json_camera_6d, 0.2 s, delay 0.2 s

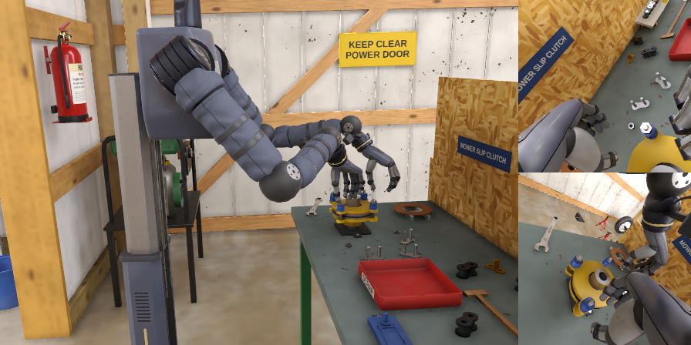R 258 72 1390, 4 97 25, 66 -21 72, 36, tips 15 21 124, 21 72 125, 4 73 126, -13 73 121, -28 74 109. L 397 47 1468, 5 97 23, -90 -6 44, 36, tips 15 -22 124, 21 -72 125, 4 -72 125, -13 -72 121, -27 -74 110. Base. Camera 553, -3 -97 -24
{"right": {"position": [0.258, 0.072, 1.390], "rotation": [-0.751, -0.135, 0.647, 0.660, -0.210, 0.722], "gripper": 0.036, "thumb": [0.015, 0.021, 0.124], "index": [0.021, 0.072, 0.125], "middle": [0.004, 0.073, 0.126], "ring": [-0.013, 0.073, 0.121], "little": [-0.028, 0.074, 0.109]}, "left": {"position": [0.397, 0.047, 1.468], "rotation": [-0.442, 0.231, -0.867, -0.896, -0.060, 0.441], "gripper": 0.036, "thumb": [0.015, -0.022, 0.124], "index": [0.021, -0.072, 0.125], "middle": [0.004, -0.072, 0.125], "ring": [-0.013, -0.072, 0.121], "little": [-0.027, -0.074, 0.110]}, "base": [0.000, 0.000, 0.000]}

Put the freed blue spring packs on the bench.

{"right": {"position": [0.256, 0.102, 1.421], "rotation": [-0.751, -0.136, 0.646, 0.660, -0.201, 0.724], "gripper": 0.036, "thumb": [0.015, 0.021, 0.124], "index": [0.021, 0.072, 0.125], "middle": [0.004, 0.073, 0.126], "ring": [-0.013, 0.073, 0.121], "little": [-0.028, 0.074, 0.109]}, "left": {"position": [0.356, 0.060, 1.519], "rotation": [-0.442, 0.227, -0.868, -0.896, -0.076, 0.437], "gripper": 0.036, "thumb": [0.015, -0.022, 0.124], "index": [0.021, -0.073, 0.125], "middle": [0.003, -0.072, 0.125], "ring": [-0.013, -0.072, 0.121], "little": [-0.027, -0.074, 0.110]}, "base": [0.000, 0.000, 0.000]}
